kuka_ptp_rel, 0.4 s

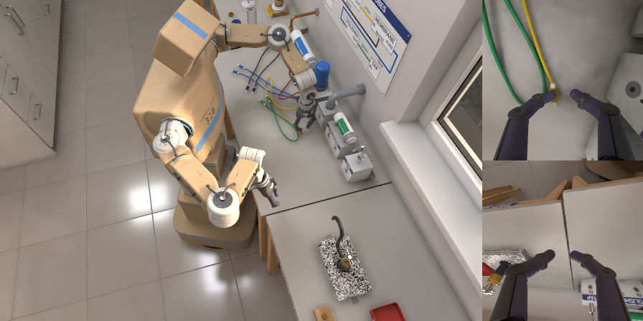R joints 98 47 -102 130 -78 -23 68, 386 -276 128, 38 1 -92, -24 97 -9, 23, tips 0 -20 146, 0 20 147. L joints 93 9 -123 68 -56 13 6, 470 161 28, 4 -6 -100, 84 54 0, 22, tips 0 20 146, 0 -18 145. Torso joints 503. Base. Camera 416 -836 1328, -14 51 -85, 98 17 -6

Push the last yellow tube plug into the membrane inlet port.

R: PTP_REL {A1 0.05, A2 0.09, A3 0.01, A4 0.20, A5 -0.05, A6 -0.02, A7 0.12}
R: GRIP(24.1)
L: PTP_REL {A1 -1.09, A2 -0.29, A3 -0.20, A4 -0.51, A5 0.62, A6 -0.67, A7 -0.05}
L: GRIP(15.2)
L: SET_thumb({thumb_x 0.0, thumb_y -5.1, thumb_z 0.0})
L: SET_index({index_x 0.0, index_y 6.5, index_z -0.1})
